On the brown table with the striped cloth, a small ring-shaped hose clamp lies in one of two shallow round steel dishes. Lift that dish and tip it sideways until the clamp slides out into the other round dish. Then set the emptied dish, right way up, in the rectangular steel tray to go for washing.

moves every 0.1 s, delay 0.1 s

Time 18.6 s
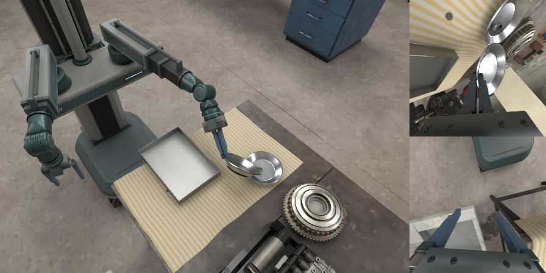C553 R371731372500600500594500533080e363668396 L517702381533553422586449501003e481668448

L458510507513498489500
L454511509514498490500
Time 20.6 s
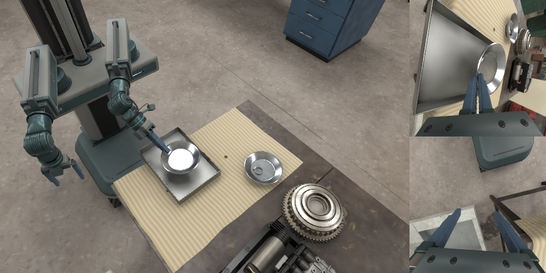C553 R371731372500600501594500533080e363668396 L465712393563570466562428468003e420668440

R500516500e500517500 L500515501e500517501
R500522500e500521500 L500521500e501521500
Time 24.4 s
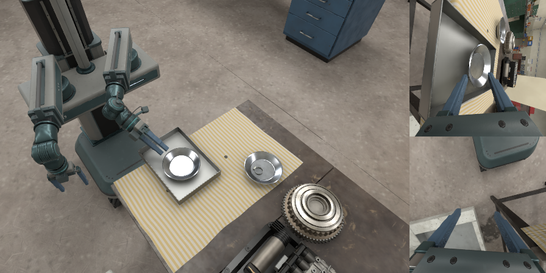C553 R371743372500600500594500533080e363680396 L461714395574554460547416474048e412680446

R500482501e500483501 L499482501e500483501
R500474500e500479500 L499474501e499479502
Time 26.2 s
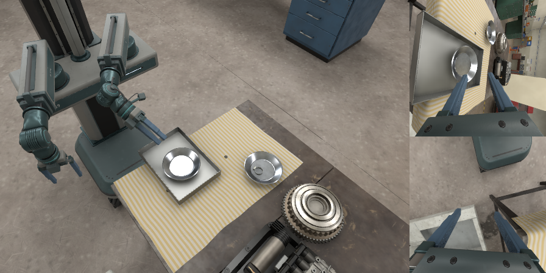C553 R371726372500600500594500533080e362663396 L461697395574554460547416474048e412663446

done
